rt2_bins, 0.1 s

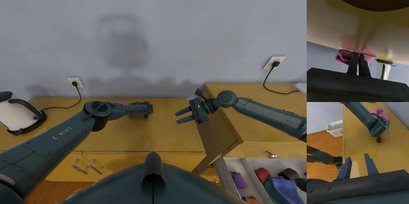R 422 -123 404, 2 81 -58, 100 -1 1, 35. L 609 196 256, 41 78 -47, -89 46 0, 6. Base. Head 0 43. Camera 112 0 798, 73 0 -68, 0 -100 0

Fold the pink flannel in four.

0 128 128 128 128 128 128 173 128 128 128 128 128 128 255 128 128 128 128 128
